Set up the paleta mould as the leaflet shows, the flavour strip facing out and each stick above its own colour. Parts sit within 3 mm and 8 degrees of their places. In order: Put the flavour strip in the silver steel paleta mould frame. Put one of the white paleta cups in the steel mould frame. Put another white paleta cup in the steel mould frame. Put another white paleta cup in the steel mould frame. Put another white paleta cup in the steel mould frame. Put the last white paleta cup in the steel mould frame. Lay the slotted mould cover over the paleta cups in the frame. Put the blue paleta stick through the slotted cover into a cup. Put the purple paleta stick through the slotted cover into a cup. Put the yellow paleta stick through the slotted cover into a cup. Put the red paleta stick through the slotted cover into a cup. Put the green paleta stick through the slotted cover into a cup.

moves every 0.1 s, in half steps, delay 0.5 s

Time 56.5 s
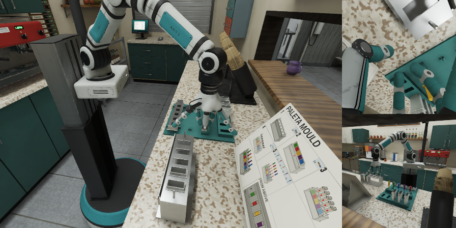C533 R536597385500600501519499598036t500474646i612464629m515521647r485521647l392465633e459487431

R555498591
R555496591498500498500
R555496593
R555496593500500500500
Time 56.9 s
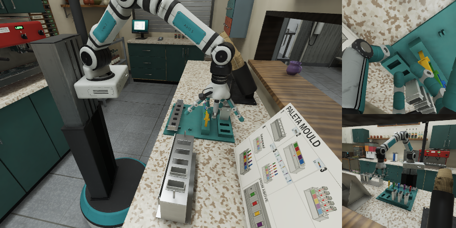C533 R550596406500600501519499598036t500474646i613464629m515521647r485521647l390464632e465488439

R554498589
R546506575
R534514559
R520520534500500498500
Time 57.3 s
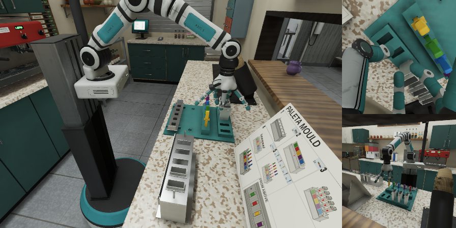C533 R562596426500600500519500598036t500474646i613464629m515521647r485521647l387464629e471492447

R506522513
R500514502
hold
hold
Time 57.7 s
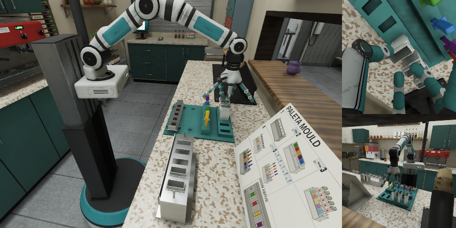C533 R573598443500600500519500598036t500474646i613464629m515521647r485521647l387464629e478499454

hold
hold
hold
R497498495
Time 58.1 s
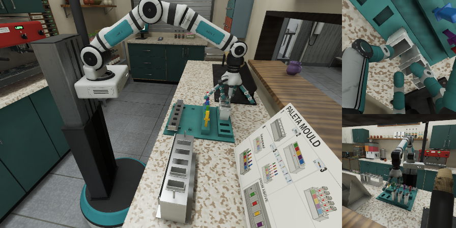C533 R574601445500600500519500598036t500474646i613464629m515521647r485521647l387464629e479501455

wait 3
R498514498
R498532498
R496540497
R496540497
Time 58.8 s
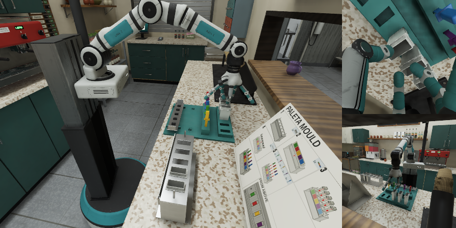C533 R574601445500600500519500598036t500474646i613464629m515521647r485521647l387464629e479501455

R498530500
R498520500
R498510500
hold
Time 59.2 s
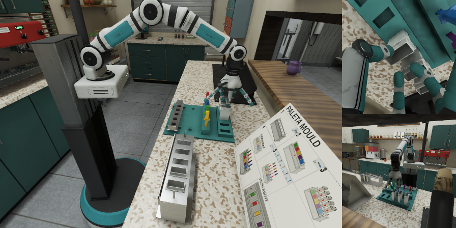C533 R574607445500600500519500598036t500474646i613464629m515521647r485521647l387464629e481504454

hold
Rt500501500m499498500r501499500
Rt500505500m497496500r503496500
Rm497496500
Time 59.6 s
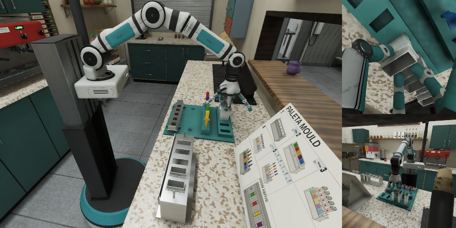C533 R574612445500600500519500598036t500474646i613464629m515521647r485521647l387464629e482506454

Rt500505500m497496500r503496500
Rt500500499m497495500r500499500
Rt500503499i500500501m498498499r502498499l501500501
Rt500506497i496501503m497496497r503496497l504501504
Ri494502505m498497497l505502505
Rt500507497m497495497r503495497l506502505
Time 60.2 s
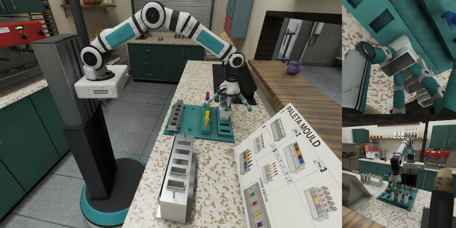C533 R574612445500600500519500598027t500478647i613464629m513517647r487518647l387464629e482506454

Rt500507497i498501502r503494498l505501504
Rt500508496i499500500m497494497r503493497l505501504
Rt500509496i499500500m497493497l506502505
Ri498500501m497492496r504492496l506502504
R496494497i494502504l503501502
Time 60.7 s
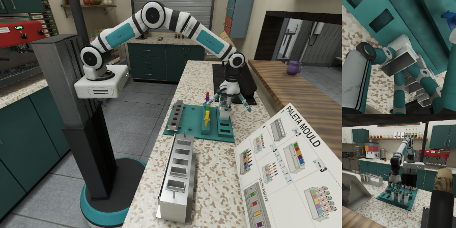C533 R574612445500600500519500598025t500479646i606466635m511517646r489517646l391465633e482506454

R496476497i494502504l502501501
R496454497t500509495i494502504r503492496l504502503
R492428490i494502503l505502503
R482414477
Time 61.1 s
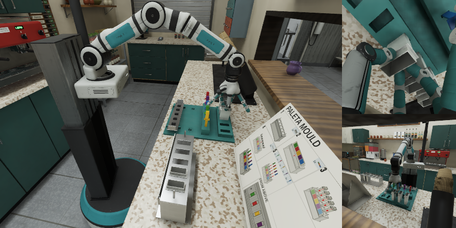C533 R574612445500600500519500598025t500480646i603467638m511517646r489517646l397466638e482506454

R464432449t500509496i496501502r502491496
R448460426i496502502l503501501
R442474415
R440478412m498491496l504501502
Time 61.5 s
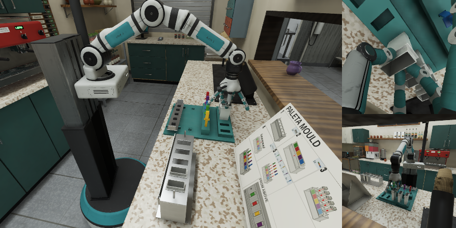C533 R574606444500600500519500598024t500480646i596469642m511517646r490517646l402468641e479501454

R440478412l504501502
R440478414
R440478414
R440478414
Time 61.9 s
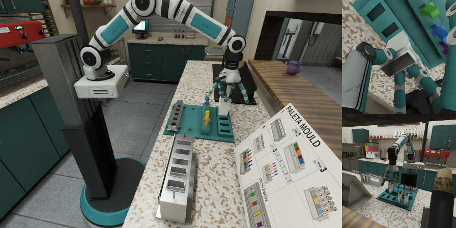C533 R565593432501600500519500598024t500480646i591471644m510517646r490517646l407470643e471491449

R440480414
R440480416
R440478416
R440478414
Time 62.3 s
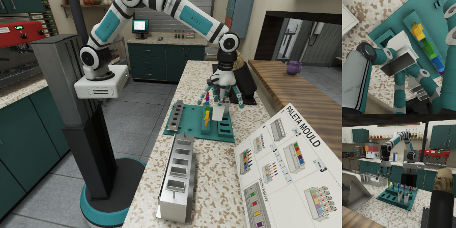C533 R552588413501600500519500598024t500480646i590471645m510517646r490517646l410471645e462485442

R440478414m499491497r501490496
R440478414498502500500
R440480416
R440480416500500500500
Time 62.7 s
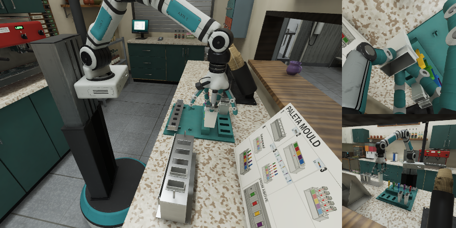C533 R539584394501600500519500598024t500480646i590471645m510517646r490517646l411471645e454481436

R440478416
R441480419
R449490430m500491496r501491496
R461502446
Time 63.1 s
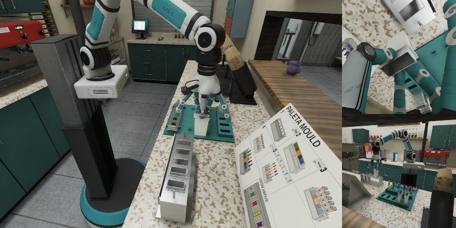C533 R526580374501600500520500598024t500480646i590471645m510516647r489516646l411471645e448480430

R477514470
R490518490
R496512499
hold
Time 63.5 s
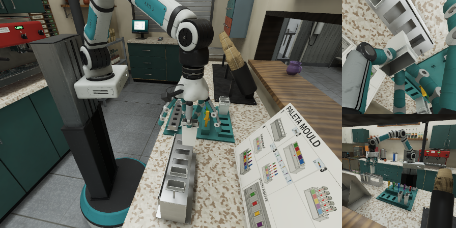C533 R513576356501600500520499598024t500480646i590471645m510516647r489516646l411471645e444481423

R497498504m501491496r500491496
hold
R498500502
R498514502
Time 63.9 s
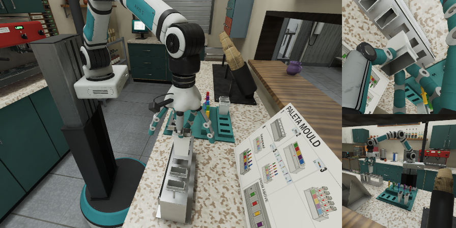C533 R509579350501600500520499598024t500480646i590471645m510516647r489516646l411471645e444482420

R495530503502498500500
R495540503504498501500
R498544502
R498550502
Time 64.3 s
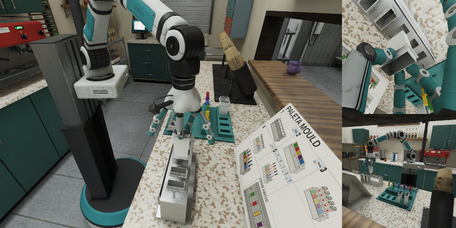C533 R509580350501600500520500598024t500479646i590471645m511516646r490516646l411471645e444482420

R497556504
R497560504t500510495m501491497r499491496
R498558502
R498552502
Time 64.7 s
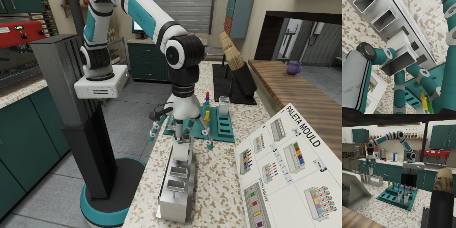C533 R509587350500600502519498598024t500479646i590471645m511516646r489516646l411471645e446485418

R498544502
R497530504
R497518504
hold
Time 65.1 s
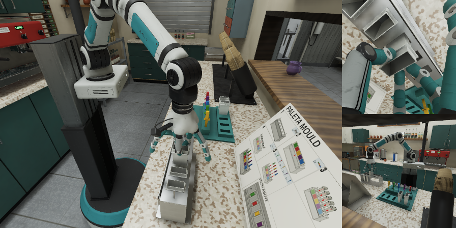C533 R509600350500600502519498598024t500479646i590471645m511516646r489516646l411471645e449489415

R498500502
hold
hold
Rt500505498m500496499r500495499
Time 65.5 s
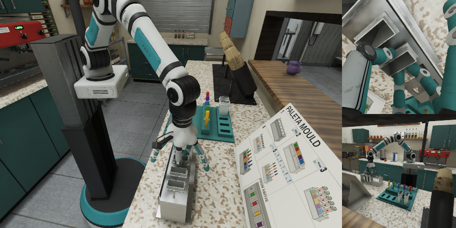C533 R509609350500600502519498598024t500479646i590471645m512516647r489516646l411471645e451492413

Rt500501500m500499500r501500500
Rt500499500m500501500r500501500
Rm501501500r499501500
Rt500499500
Rt500498500m502501500r498501500
Rt500497500m502502500r498502500
Rt500497500r499501500
Rt500497501
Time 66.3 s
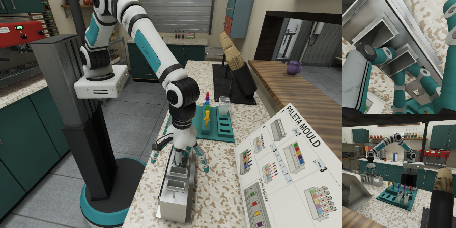C533 R509610350500600502519498598027t500478646i590471645m512517647r488517646l411471645e451492413

Rt500497501
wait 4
R498478502t500496501m501501500r499502500
R499456504
R512442524t500499500i510497495m501502500l490497495
R526442549t500501500i513495492r499501500l487496492
R540462572i513495492l487496492
R548486584t500501500i512496491l488496491
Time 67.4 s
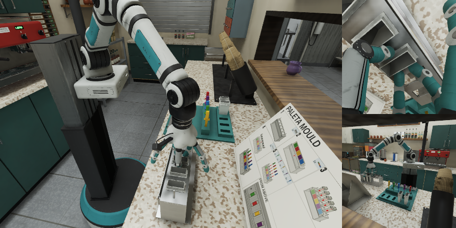C533 R509610350500600502519498598032t500475646i589471645m514519647r487519646l411471645e450492413

R552496588500500500500i511497492l489496492
R552496588i508497493l492497493
R552496588l495498496
R552496586500500500500i502499498
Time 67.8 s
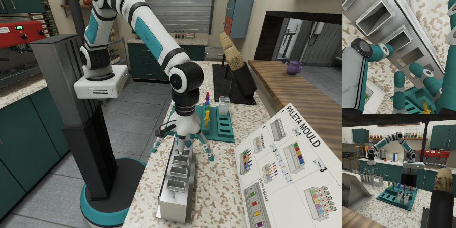C533 R513598357501600502519498598036t500473647i599468640m515520647r486520646l401468640e450486420

R552498588
R552498588
R552496586
R550496586
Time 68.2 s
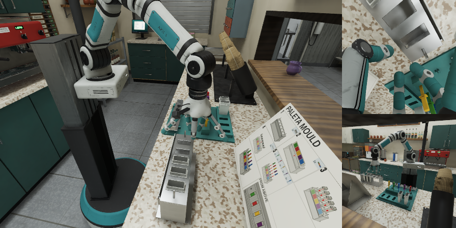C533 R525597377500600501519499598036t500474647i611464631m515521647r485521646l389464631e454484429

R550496588
R552496588
R552496586498500498500
R552498586
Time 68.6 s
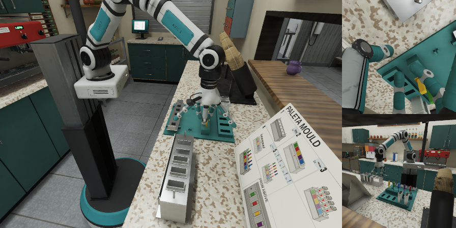C533 R538597396500600501519499598036t500474647i613463629m515521647r485521646l388463629e459484436

R552496586
R550496586
R550496586
R552498586
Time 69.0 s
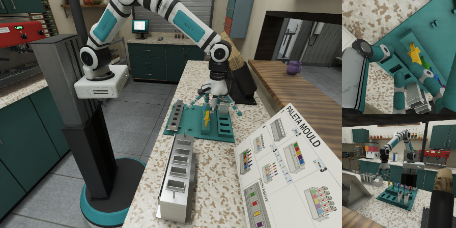C533 R550597415500600501519499598036t500474647i613463629m515521647r485521646l388463630e465486444

R552498584500500500500
R549498582
R541506568
R529516552
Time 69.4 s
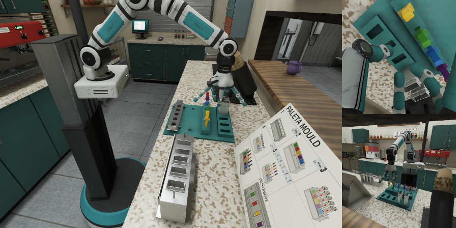C533 R562596435500600500519500598036t500474647i613463629m515521647r485521646l388463630e471491452

R515522529
R505520509
R498510500
R496502497
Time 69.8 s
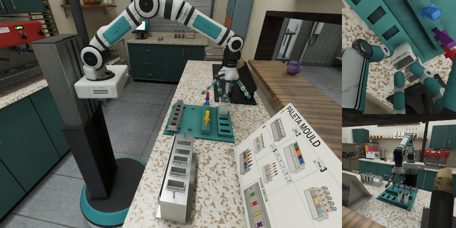C533 R573596453500600499519501598036t500474647i613463629m515521647r485521646l388463630e478499459

hold
hold
R498516498
R500532498
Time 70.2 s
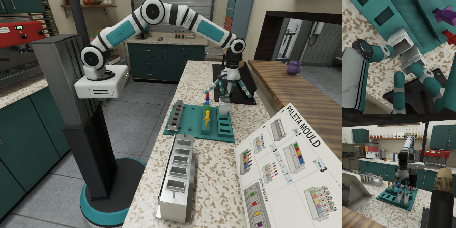C533 R577601459500600499519501598036t500474647i613463629m515521647r485521646l388463630e481503461

R500540498
R498538498
R496530497
R496518497
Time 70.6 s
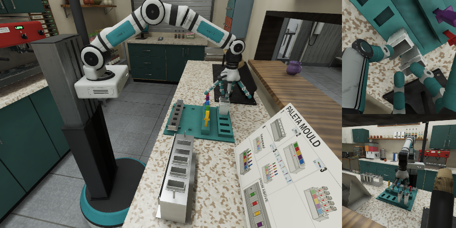C533 R577603459500600500519500598036t500474647i613463629m515521647r485521646l388463630e481503461

R496510499
hold
hold
Rt500502500m499498500r500499501
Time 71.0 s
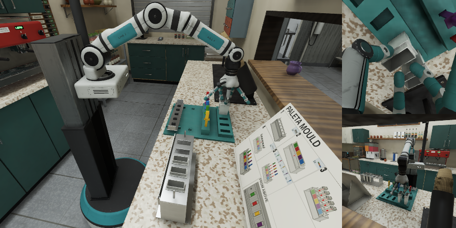C533 R577611459500600500519500598036t500474647i613463629m515521647r485521646l388463630e483507461

Rt500505500m497496500r502497501
Rt500505500m497496500r503496500
Rt500505500m497496500r504495500
Rt500500499m499499500r502497500
Rt500504498i499501501m498497498r502497498
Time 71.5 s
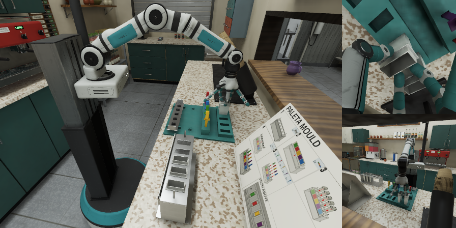C533 R577613459500600500519500598035t500474647i613463629m515520647r485521646l388463630e483508461

Rt500506497i495502504m497496497r502496497l502501502
Ri494502505r502496497l504502504
Rt500507497i494502505m497495497r503495497l505502505
R498498498t500508497i494502504m497494497r503494497l506502505
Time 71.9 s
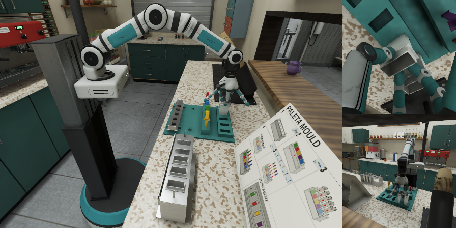C533 R577612459500600500519500598027t500478647i613463629m512517647r488517648l388463630e483508461

Rt500508496i494502505r504493497l505502504
R498494498t500509496i494502504m496493497l505502504
R498478498t500510495i494502504m496492496r504492496l506502505
R496454497i493502504l506502504
R494426497i493502504r503492496
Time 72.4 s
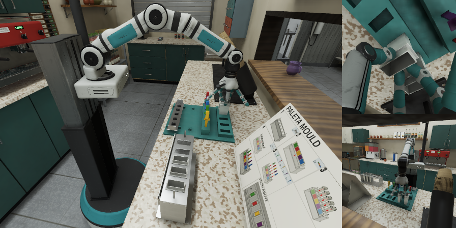C533 R577612459500600500519500598025t500479646i606466635m511517646r489517646l392465633e483508461

R493404493i494502504
R484400477i494502503l504501502
R472408461m497491496l505501503
R459428442
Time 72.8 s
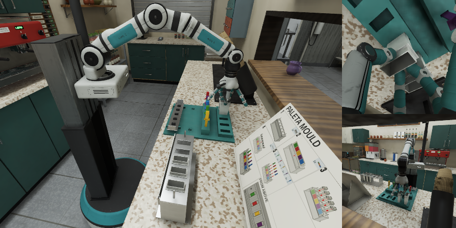C533 R577609459500600500519500598024t500480646i599468640m511517646r490517646l398467639e482505461

R452448429r502491496l504501502
R445468417
R442482415
R440490414m498491496l502501501
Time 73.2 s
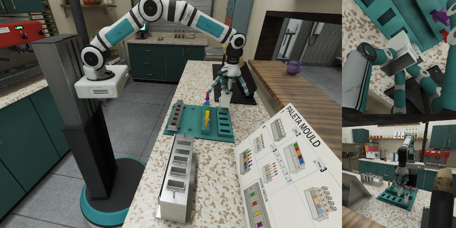C533 R575590455501600500519500598024t500480646i591470644m510517646r490517646l403469642e475495459

R440492414
R440492412
R440492412
R440492414
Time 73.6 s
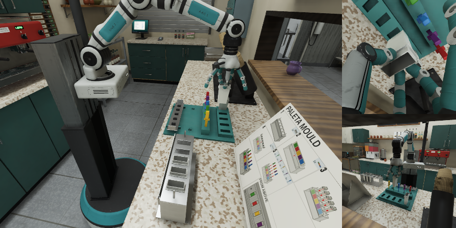C533 R564580439501600500519500598024t500480646i590471645m510517646r490517646l408470644e466486452

R440492414
R440492414500500500500
R440492414
R440492414m499490496r501491496l501500500
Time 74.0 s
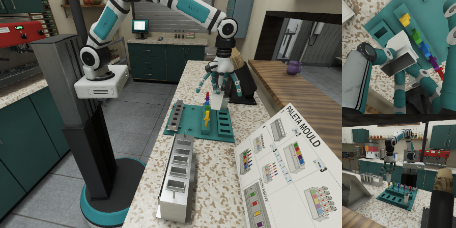C533 R551578420501600500519500598024t500480646i589471645m510517646r490517646l410471645e457480446

R440494414
R440492414
R440492414
R440492414
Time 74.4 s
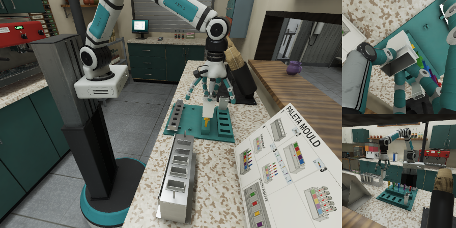C533 R538577401501600501519499598024t500480646i589471645m510517646r490517646l410471645e450477440

R443494419
R451502433
R463512447498500500500
R477518470
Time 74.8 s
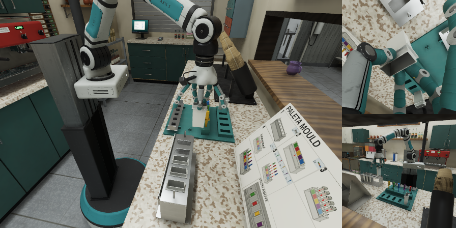C533 R525576382501600501519499598024t500480646i590471645m510516646r490517646l411471645e445476434

R490520490
R496512501m500490495r500491496
hold
hold
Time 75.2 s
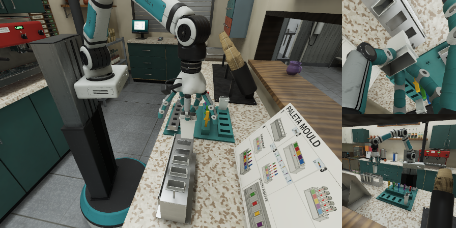C533 R513576365501600501519499598024t500480646i590471645m510516646r490517646l411471645e442477428

hold
hold
hold
Rm500490496r499491497
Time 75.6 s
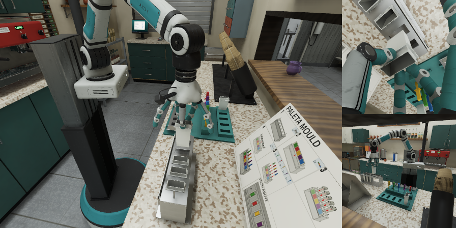C533 R511580362501600500519500598024t500480646i590471645m511516646r490517646l411471645e443478427

R497498504
hold
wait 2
R498514502503500496500
R496530501503500494500
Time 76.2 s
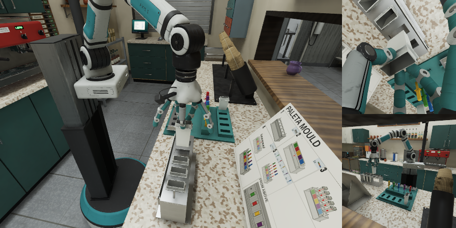C533 R511580362501600500519500598024t500480646i590471645m511516646r489517646l411471645e443478427

R494540501503500496500
R497546504
R498552502
R498556502
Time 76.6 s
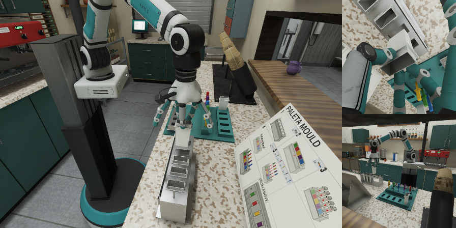C533 R512581363502600501519499598024t500480646i590471645m511516646r489516647l411471645e443478427

R498560502
R498560502
R498552502
R498542502
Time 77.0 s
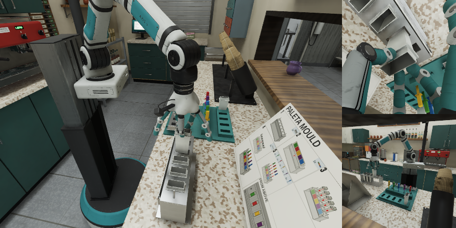C533 R511591363503600502519497598024t500480646i590471645m511516646r489516647l411471645e445481424

R498530502
R498518502
R498506502
Rm501490496
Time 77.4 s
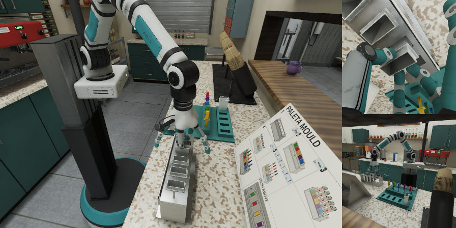C533 R511605363503600502519497598024t500480646i590471645m511516646r489516647l411471645e449485420

hold
hold
Rt500505498m500495499r499495499
Rt500501500m499500500r499500500
